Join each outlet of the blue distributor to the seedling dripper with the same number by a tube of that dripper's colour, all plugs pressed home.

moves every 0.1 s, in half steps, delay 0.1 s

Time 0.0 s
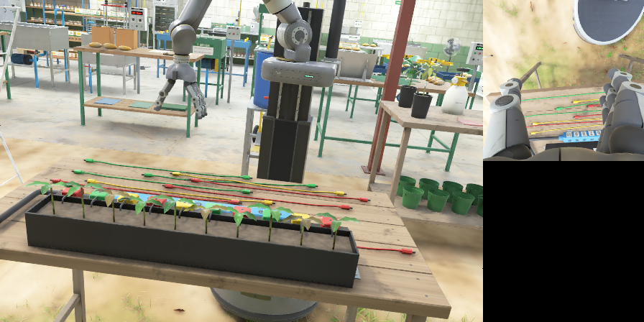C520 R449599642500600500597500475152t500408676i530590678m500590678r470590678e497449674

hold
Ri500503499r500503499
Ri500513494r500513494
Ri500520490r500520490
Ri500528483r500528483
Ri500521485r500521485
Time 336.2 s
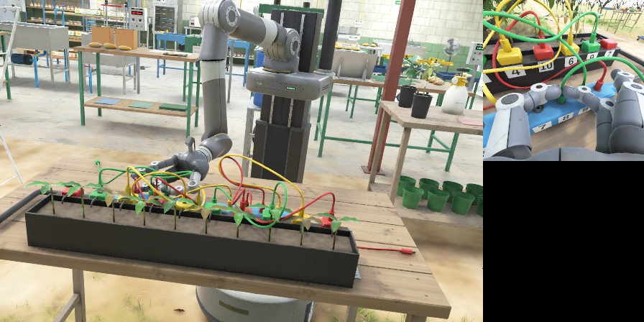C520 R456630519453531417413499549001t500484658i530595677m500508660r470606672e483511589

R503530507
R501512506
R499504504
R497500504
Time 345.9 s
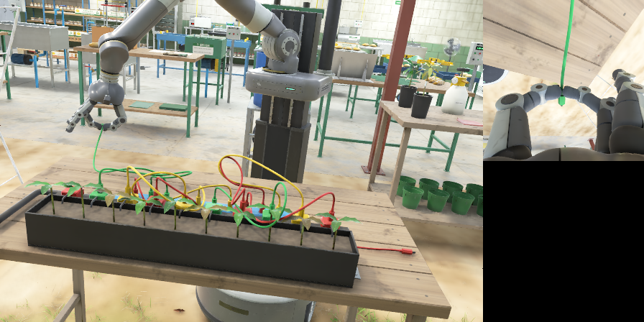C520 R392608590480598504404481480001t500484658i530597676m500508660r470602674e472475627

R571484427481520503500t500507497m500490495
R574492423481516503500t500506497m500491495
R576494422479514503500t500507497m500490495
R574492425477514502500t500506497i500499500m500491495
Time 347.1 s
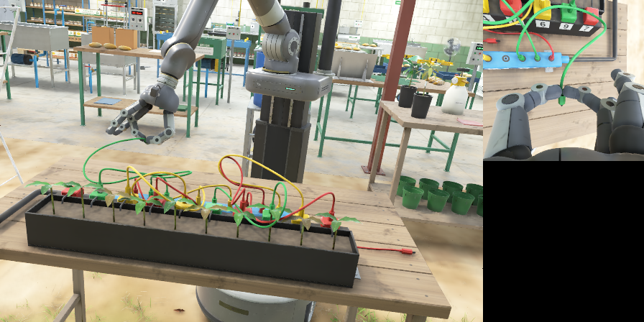C520 R440601539471587460405478522001t500485658i530595676m500509660r470602674e497462614

R572492425465504502500t500507496m500489494e518504477
R572494425463504502500t500506497m500490495e515510474
R574494425463502502500t500507496m500489494e507518473
R571494429463504504500t500508496m500488493
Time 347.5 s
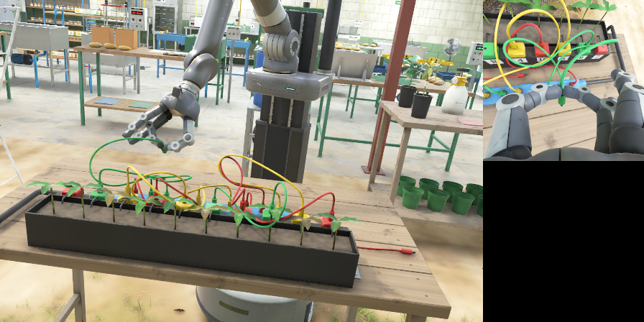C520 R456599522468573440406484531001t500485658i530595676m500508660r470602674e500464608

R567494430461504503500t500509495m500487492
R568496433461502503500m500486492
R564494432461504503500
R567494430463504504500
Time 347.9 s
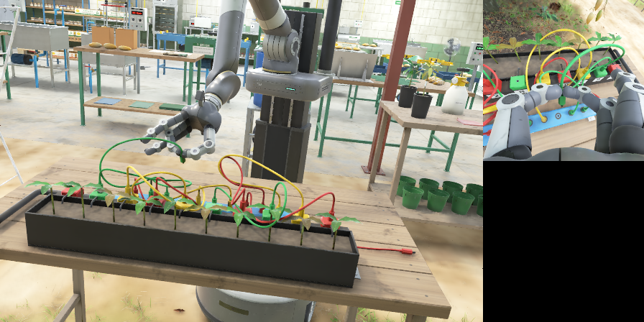C520 R471597506464553423407492537000t500485658i530595676m500508660r470602674e501472599

R569498427465504504500
R563516430469504505500
R549544437475504504500
R530558454484502501500
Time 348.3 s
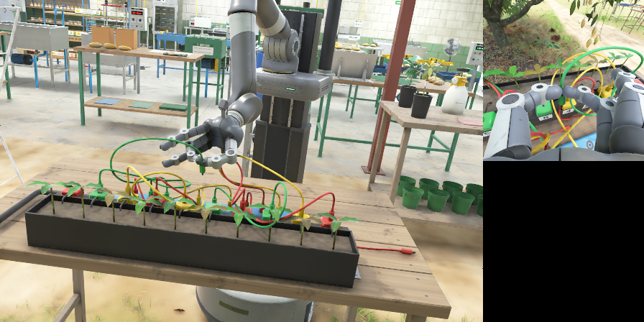C520 R485599491460533414409499541000t500485658i530595676m500508660r470602674e502488586

R513554474492500501500
R502536490
R498518498t500508496m500488493
Rt500505497i500499501m500492496
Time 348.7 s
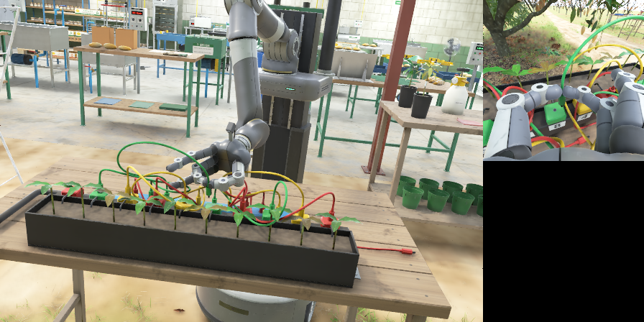C520 R487609486460528413409501542000t500485658i530595676m500508660r470602674e501498582

Rm500493496
R500500500i500499500
hold
hold
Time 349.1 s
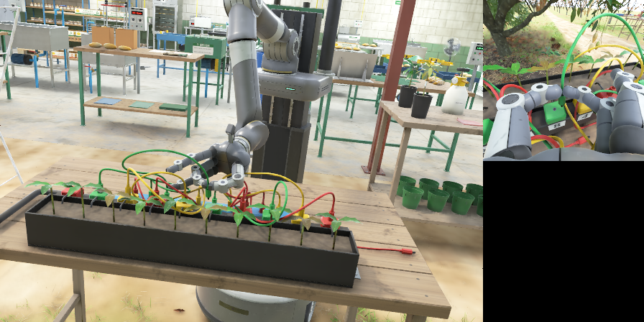C520 R487609486460528413409501542000t500485658i530593677m500508661r470602674e501499582

R513502496
R523504496
R521506495
R511506498
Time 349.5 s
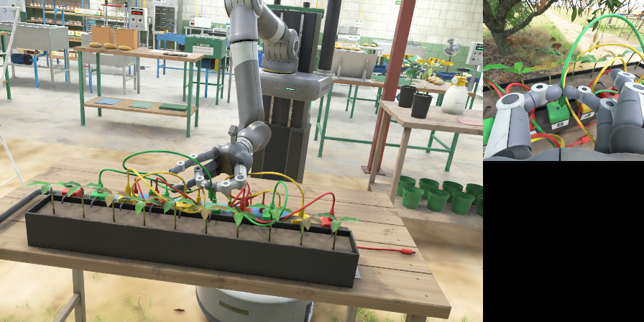C520 R490610485460528413409500542000t500485658i530594676m500508661r470602674e503500581

R501508496
R499510496
R499510496
R499510496e507508493
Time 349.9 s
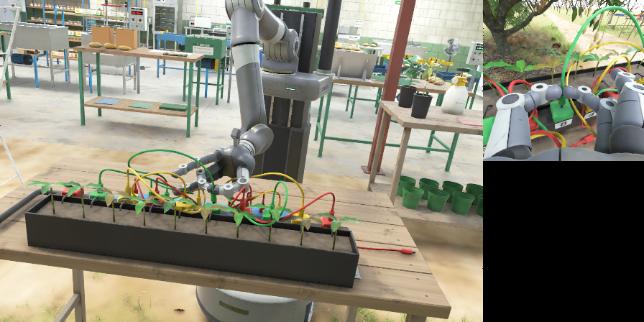C520 R491611484460528413409500542000t500485658i530594676m500508661r470602674e503501580

R498510498
R500510500
R501508504i500501500m500491495
R502510511t500506496m500490494
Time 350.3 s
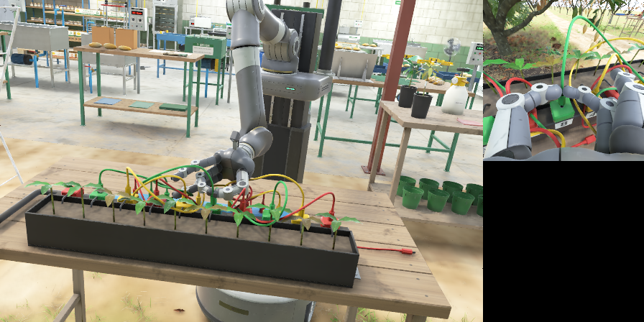C520 R491613484460528412409501542000t500485658i530594676m500508661r470602674e503502579

R504510515t500507496m500489494
R505510517t500508496m500487493
Rt500509495m500486492
Rt500510494m500486491
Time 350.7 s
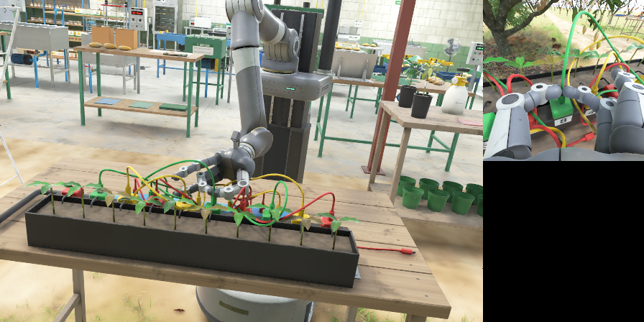C520 R491613486460527412409500542000t500484659i530595676m500508660r470602674e503503579

hold
hold
hold
R503520509
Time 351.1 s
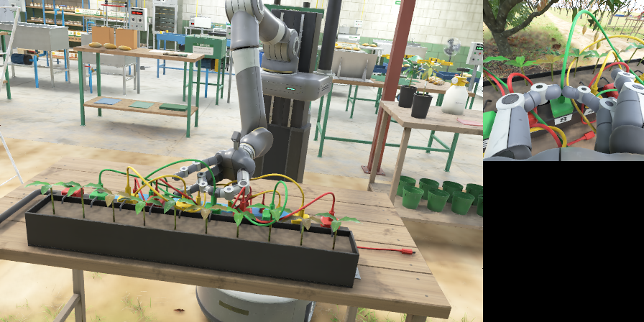C520 R491613486460527412409500542000t500484659i530595676m500508660r470602674e503503579

R504530511
R504538513
R506544515
R504540513
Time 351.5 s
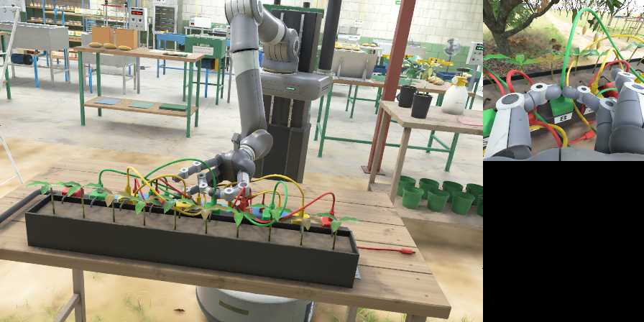C520 R491615486460525412409500541000t500484659i530595676m500507660r470602674e502506579

R504544513
R502544511
R503542509
R501528508
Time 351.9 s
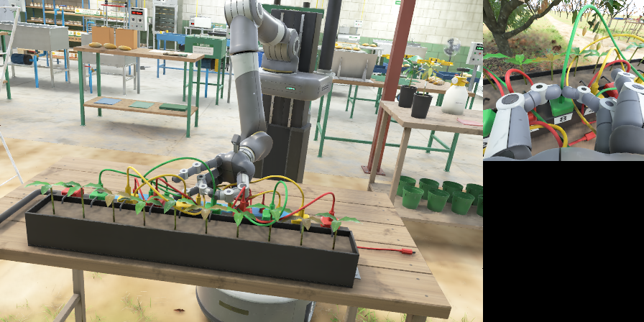C520 R491615486460525412409500541000t500484659i530595676m500507659r470602674e502506578

R499516506
R499508504
R500502502
R500500502
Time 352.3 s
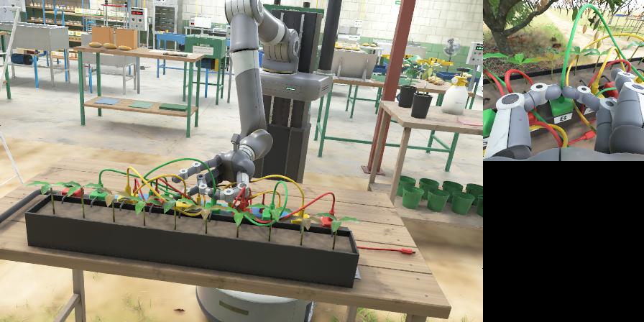C520 R491615486460528413409500541000t500484659i530595676m500507659r470602674e502504579

hold
hold
Rt500509494i500503499m500489494r500503498
R500498502t500502497i500514492m500499498r500514491
Rt500494499i500524485m500511500r500521485
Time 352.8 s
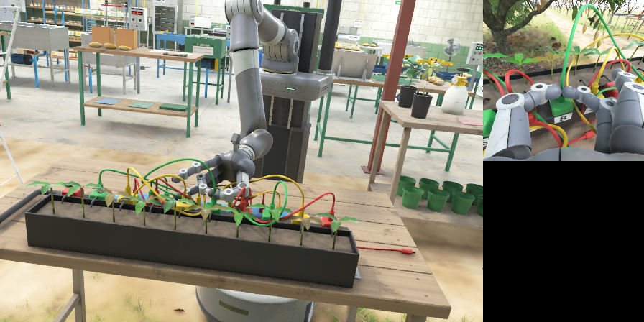C520 R491615486460528413409500542001t500484659i530599674m500508659r470604673e502504579

R501498504t500491500i500521486m500515500r500518486
R508490522t500491500i500514490m500515501r500512490
R517482543t500493499i500509493m500508501r500508493
R518466560502502498500t500495499r500508493
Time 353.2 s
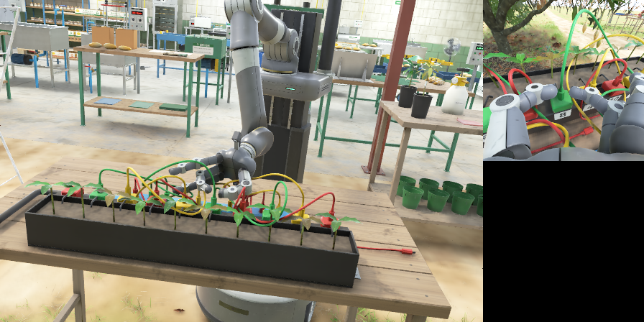C520 R493613491460528413409500542024t500475658i530621660m500523660r470618663e502501580

R517454566505500495500t500497499i500504497r500507493
R522450561513500486500r500508493
R528456551520500477500t500501500r500505495
R537470531525500474500t500502500
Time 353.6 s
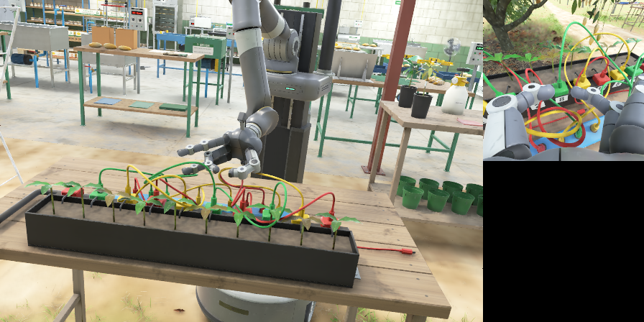C520 R498603504464540416409506542027t500473657i530625657m500523660r470624658e502483589

R545486512527498474500r500502498
R551498497527496472500r500502498
R557500489527496472500r500502498
R559500490527494472500t500501501r500504497
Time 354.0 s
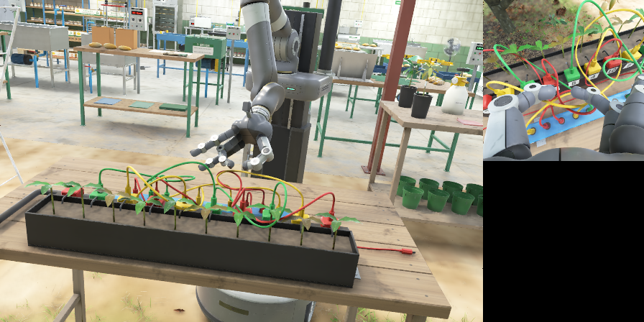C520 R509602505475561425411516543025t500474657i530625657m500523660r470622659e507471596

R561502490529494472500
R561502488529494474500r500502498
R563502488527494472500
R567504489527496472500
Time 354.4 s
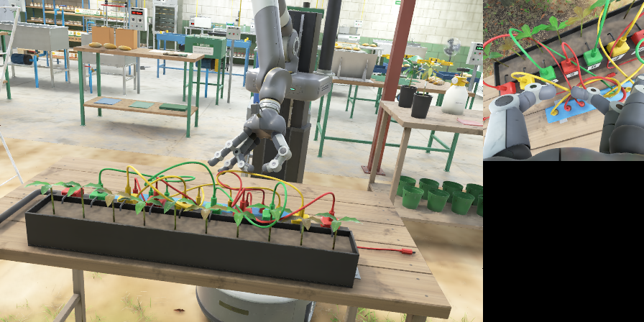C520 R523603503492579439413525543025t500475658i530625657m500523660r470625657e515466597

R569504489527496472500
R573502486527496474500
R573502486526496476500e599508476
R582502486526498476500e583518476
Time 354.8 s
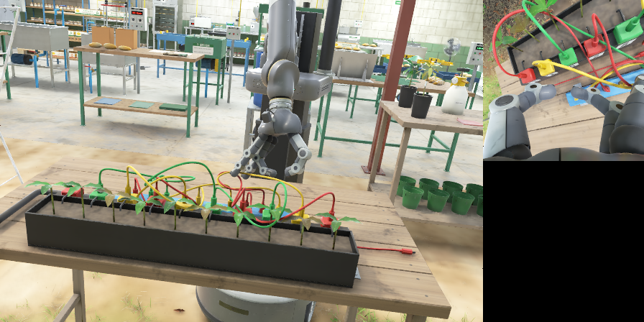C520 R539604500511589455418533546025t500475658i530625657m500523660r470625657e534465593

R587506489529502474500
R598504484528506476500
R602506483528510478500
R606506484525516482500
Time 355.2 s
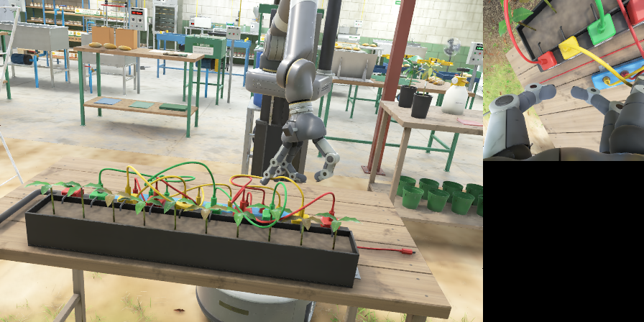C520 R560605497525593473427536557025t500475658i530625657m500523660r470625657e549472587

R606506484523520486500
R604506483520526489500
R600506485520530491500
R594504484519530495500
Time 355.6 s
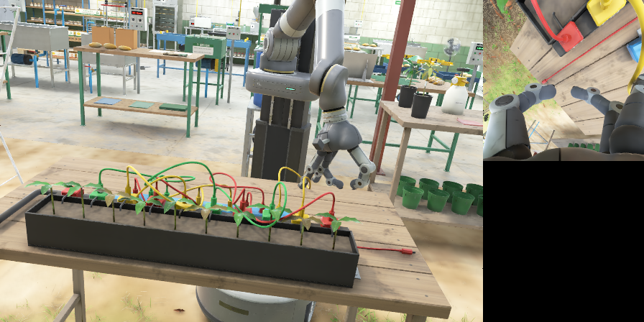C520 R583606494529594484443531576025t500475658i530625657m500523660r470625657e564481584

R586504484516532499500
R579506487516532501500
R573508488516534501500
R563512488516534501500
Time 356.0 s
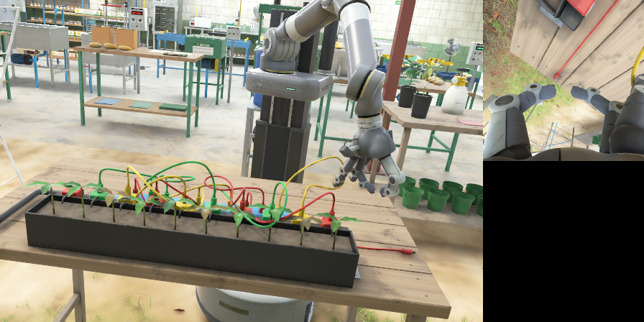C520 R601608491526596490464519591025t500475658i530625657m500523660r470625657e578491583

R556518491516534501500
R550522492516534501500
R543528495516534501500i500499500
R543538497516534501500
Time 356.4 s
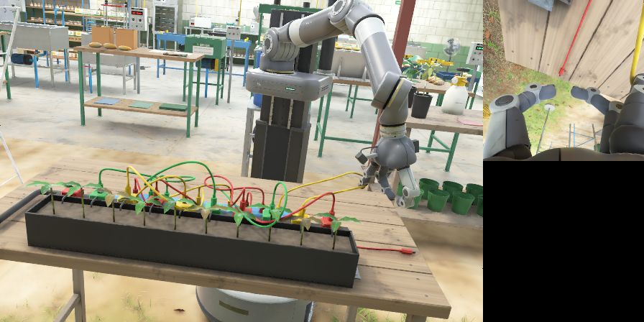C520 R610613488522597496486507599025t500475658i530621660m500523660r470625657e584504580

R549550500516538499500i500504496
R552568505515538496500
R555586511513536496500
R554580515507530495500i500511491
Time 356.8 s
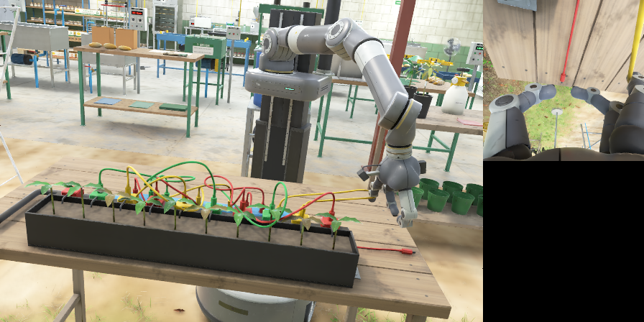C520 R611626486521598504500496600025t500475658i530615664m500523660r470625657e582524575

R552566515i500513489
R552542515i500514488
R554528515i500514488
R555518513i500512490
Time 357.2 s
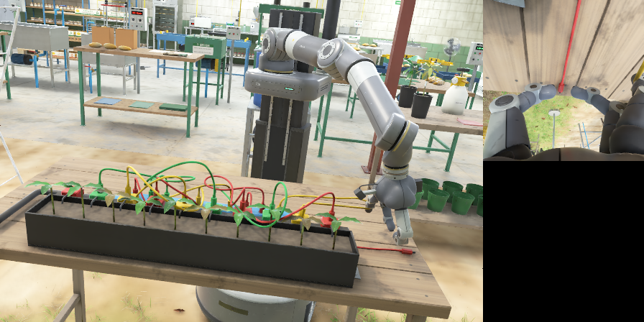C520 R612634486522597507496493600025t500475658i530624657m500523660r470625657e578534573

Ri500510491
hold
R556510518i500504496
R556508518i500502498
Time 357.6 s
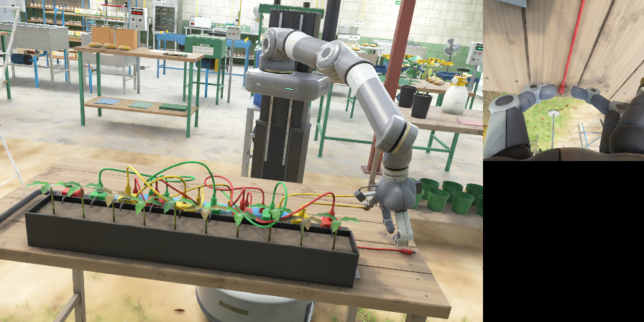C520 R611634486522597507496494600025t500475658i530631651m500523660r470625657e578535573

Ri500501500
R548504516496532499500i500499501
R522494512498524502500i500498502
R501488508496514501500i500498502
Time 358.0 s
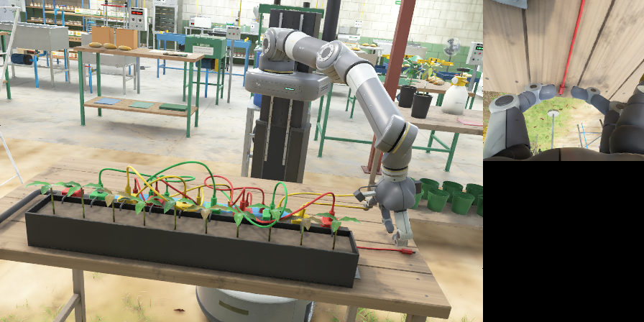C520 R610633487521597509494492600025t500475658i530626655m500523660r470625657e577535573

R495492505491502505500
R495492503490490509500i500502498
R491490505490482509500
R487490506493476507500
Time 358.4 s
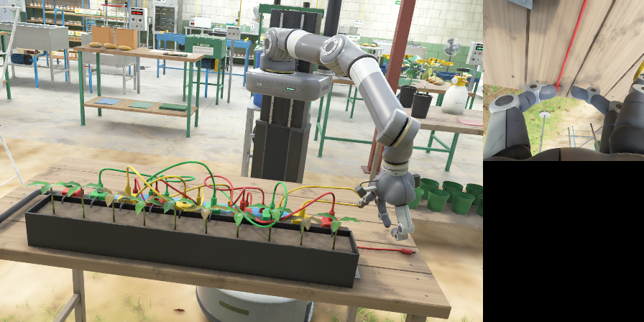C520 R609631489517598509480495598025t500475658i530625657m500523660r470625657e580529574

R498488512493472507500
R513490516495468507500
R523490520495466505500i500502498
R523490520495466505500
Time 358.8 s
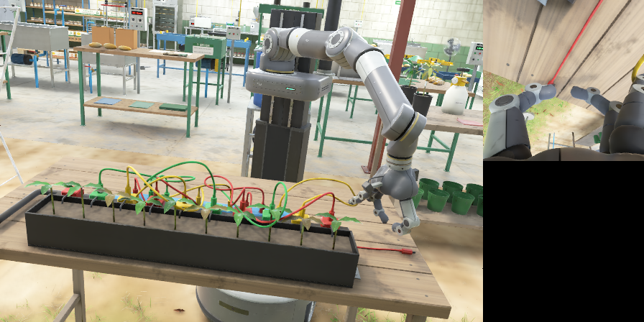C520 R610629492511599508457498590025t500475658i530625657m500523660r470625657e584523576

R520490524495466505500
R522490528497464506500i500501498
R519492530497464506500
R515490529495464503500i500502497
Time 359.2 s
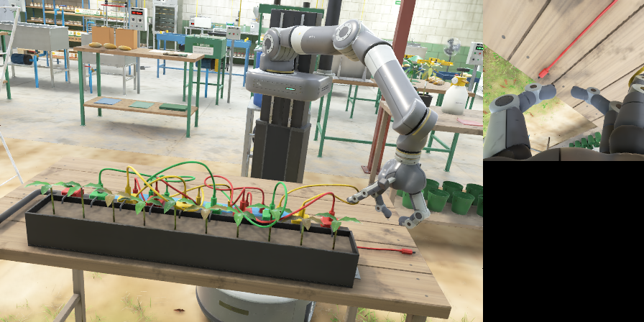C520 R615627497505600507434498575025t500475658i530623658m500523660r470625657e590517580

R513490533495466503500i500503496
R508490534495466503500i500504495
R506492534495464503500i500505494
R504490533493464503500i500506493
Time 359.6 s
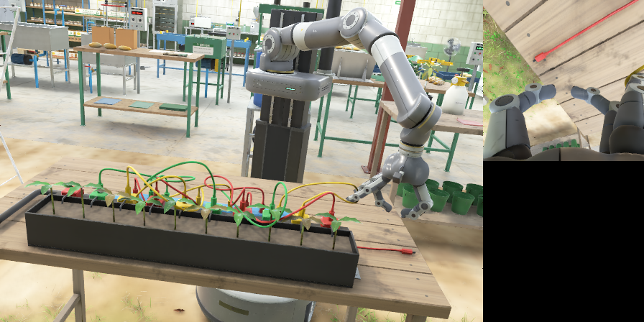C520 R617625504501600504416499555025t500475658i530622660m500523660r470625657e594507585

R502490535494464501500i500506492
R499492532496470501500i500508490
R499496518498484502500i500509489
Ri500509488
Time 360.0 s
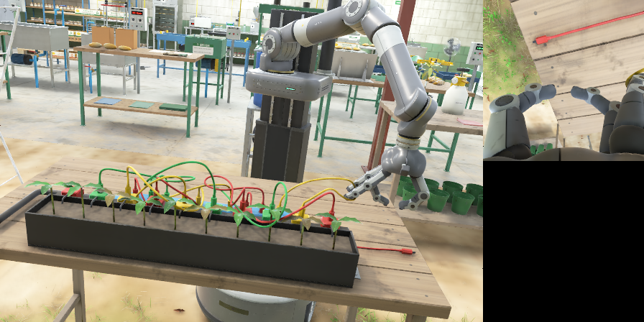C520 R617624511500600500407500536025t500475658i530625657m500523660r470625657e596499590

Ri500509488
Ri500508488
Ri500507489
Ri500506490
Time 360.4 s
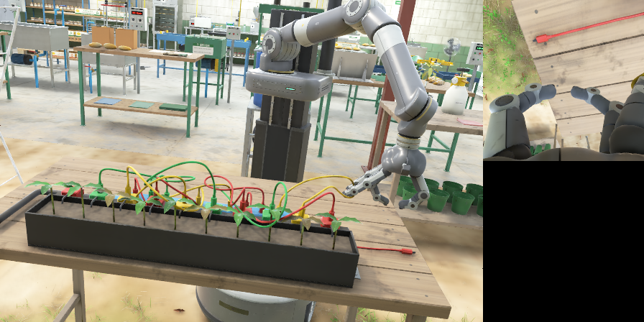C520 R617623510500600500407500536025t500475658i530631651m500523660r470625657e596499590

Ri500505491
R502496502500498500500i500505492
R513488506500492500500i500504492
R523482508500488500500i500504493
R527478509500486500500i500503493
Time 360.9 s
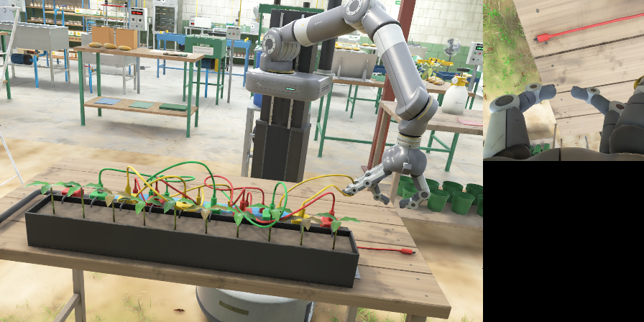C520 R619622511500600500405500532025t500475658i530632649m500523660r470625657e597498591

R529478509500484500500i500503494
R527478511500484500500i500503494
R527478511502486500500i500503494
R525480510502486500500i500497503
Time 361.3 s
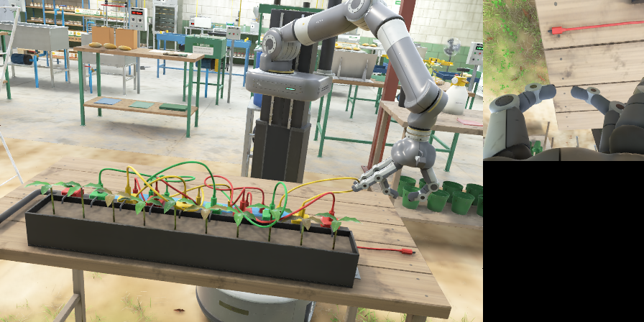C520 R625617513500600500402500521025t500475658i530632650m500523660r470625657e598495593

R521482508500486500500i500494506
R513488504i500495505
Ri500498502
R500500500
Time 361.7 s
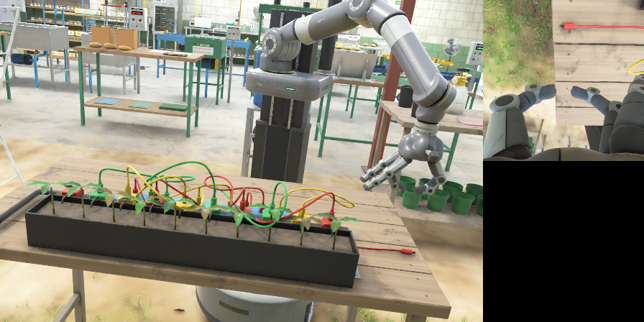C520 R629614515500600500401500514025t500475658i530623658m500523660r470625657e599494594

Ri500503497
Ri500502498
Ri500502498
R497500495i500503497
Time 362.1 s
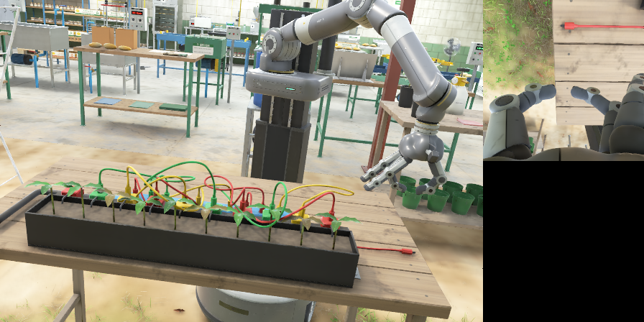C520 R629614515500600500401500514025t500475658i530623659m500523660r470625657e599494594

R488502476500504500500
R481506458502510500500
R481510458504520499500
R487508467504530499500
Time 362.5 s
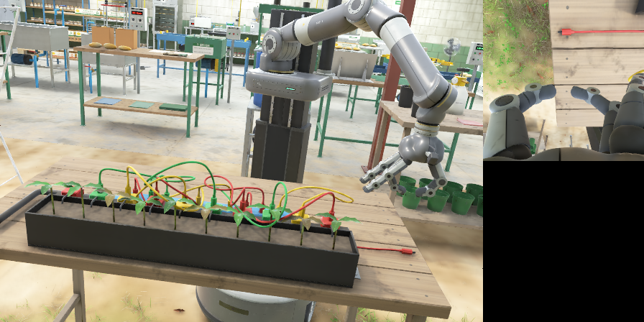C520 R626615509500600501402500520025t500475658i530622659m500523660r470625657e596501589

R490506476504536499500
R490504478504536499500
R488506476504536499500
R490506476504536499500
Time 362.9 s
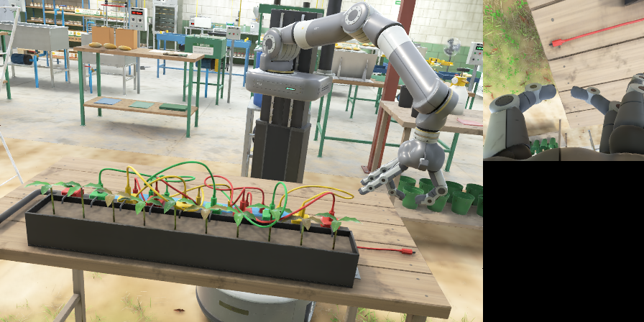C520 R624616503501600505411499545025t500475658i530622659m500523660r470625657e594508585

R490506478506536499500
R490506478505534497500
R490508478505534497500
R491508480505536497500
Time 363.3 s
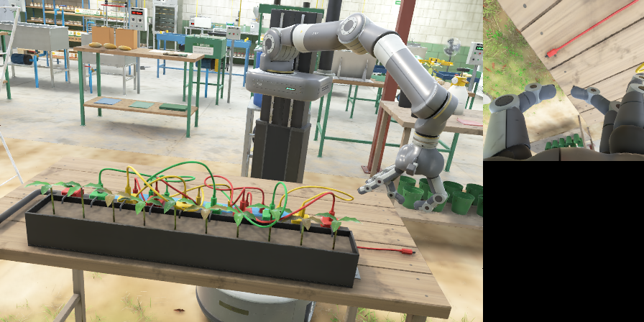C520 R622618498504600508426498567025t500475658i530622659m500523660r470625657e591516581

R491510482505536497500
R493510483503534494500
R493510483503534494500
R493512485503536496500
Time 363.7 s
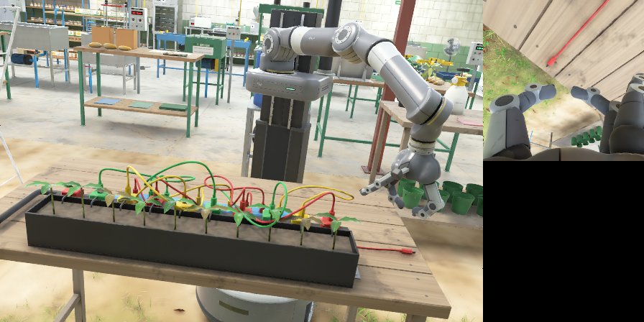C520 R620620494510599509447497585025t500475658i530622659m500523660r470625657e587523578

R494514487503536496500
R494514489503536494500
R494514489503536494500
R496516489501534494500
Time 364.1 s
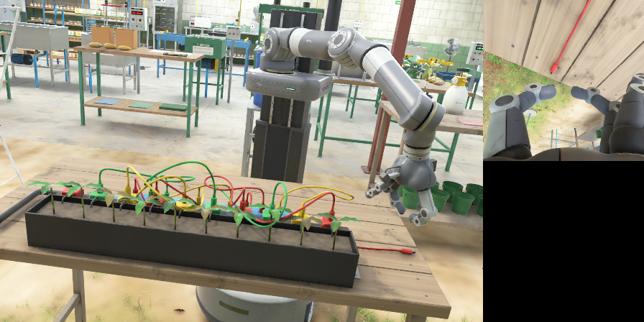C520 R619623491515598509472496596025t500475658i530622659m500523660r470625657e584525576

R497518491501534496500
R497518493501536496500
R497524493501534494500
R497530493501530494500
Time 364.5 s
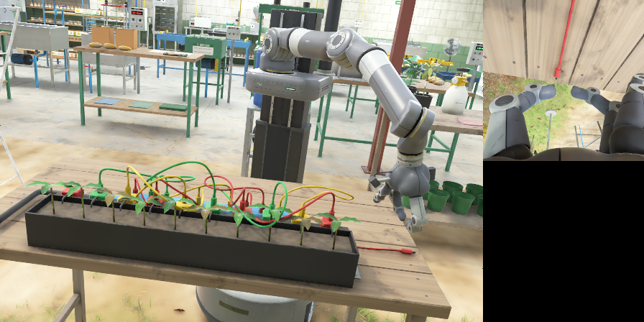C520 R618627489520598505499495600025t500475658i530622659m500523660r470625657e584525576

R497538495500520498500
R498538500498508500500
R500526502
R500510500
